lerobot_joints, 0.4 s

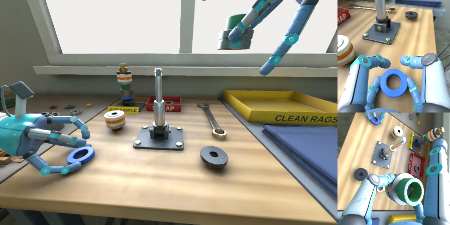R joints 87 75 -64 131 94 -48 107, 408 -108 247, 31 63 -71, 89 -45 0, 47, tips 0 -7 123, 83 0 119, 0 54 123, -76 0 122. L joints 79 77 -118 118 -140 -25 -21, 383 190 38, 21 -89 -41, -62 -45 65, 52, tips 0 24 119, 17 0 117, 0 -41 123, -42 0 123. Torso joints 385. Base. Camera 170 1 211, 91 1 -41, 1 -100 0
{"right_j1.pos": 86.7, "right_j2.pos": 74.7, "right_j3.pos": -64.0, "right_j4.pos": 131.1, "right_j5.pos": 93.8, "right_j6.pos": -48.1, "right_j7.pos": 107.3, "right_grip.pos": 37, "right_thumb_x.pos": 0.0, "right_thumb_y.pos": -7.2, "right_thumb_z.pos": 122.8, "right_index_x.pos": 83.1, "right_index_y.pos": 0.0, "right_index_z.pos": 118.7, "right_middle_x.pos": 0.0, "right_middle_y.pos": 53.5, "right_middle_z.pos": 122.8, "right_ring_x.pos": -75.7, "right_ring_y.pos": 0.0, "right_ring_z.pos": 121.9, "left_j1.pos": 79.3, "left_j2.pos": 77.3, "left_j3.pos": -118.5, "left_j4.pos": 118.2, "left_j5.pos": -140.3, "left_j6.pos": -24.7, "left_j7.pos": -21.4, "left_grip.pos": 41, "left_thumb_x.pos": 0.0, "left_thumb_y.pos": 23.7, "left_thumb_z.pos": 118.8, "left_index_x.pos": 16.7, "left_index_y.pos": 0.0, "left_index_z.pos": 116.8, "left_middle_x.pos": 0.0, "left_middle_y.pos": -41.2, "left_middle_z.pos": 123.2, "left_ring_x.pos": -41.6, "left_ring_y.pos": 0.0, "left_ring_z.pos": 122.9, "t1.pos": 385.4, "forward.pos": 0.0, "left.pos": 0.0, "turn_left.pos": 0.0}

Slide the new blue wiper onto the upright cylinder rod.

{"right_j1.pos": 86.7, "right_j2.pos": 74.8, "right_j3.pos": -63.9, "right_j4.pos": 131.2, "right_j5.pos": 93.8, "right_j6.pos": -48.2, "right_j7.pos": 107.3, "right_grip.pos": 26, "right_thumb_x.pos": 0.0, "right_thumb_y.pos": 22.7, "right_thumb_z.pos": 98.0, "right_index_x.pos": 84.8, "right_index_y.pos": 0.0, "right_index_z.pos": 117.3, "right_middle_x.pos": 0.0, "right_middle_y.pos": -4.6, "right_middle_z.pos": 98.0, "right_ring_x.pos": -75.6, "right_ring_y.pos": 0.0, "right_ring_z.pos": 122.0, "left_j1.pos": 92.9, "left_j2.pos": 82.7, "left_j3.pos": -123.4, "left_j4.pos": 124.9, "left_j5.pos": -143.5, "left_j6.pos": -22.4, "left_j7.pos": -11.0, "left_grip.pos": 42, "left_thumb_x.pos": 0.0, "left_thumb_y.pos": 38.5, "left_thumb_z.pos": 123.1, "left_index_x.pos": 38.3, "left_index_y.pos": 0.0, "left_index_z.pos": 123.3, "left_middle_x.pos": 0.0, "left_middle_y.pos": -35.9, "left_middle_z.pos": 122.6, "left_ring_x.pos": -36.7, "left_ring_y.pos": 0.0, "left_ring_z.pos": 122.4, "t1.pos": 385.6, "forward.pos": 0.0, "left.pos": 0.0, "turn_left.pos": 0.0}
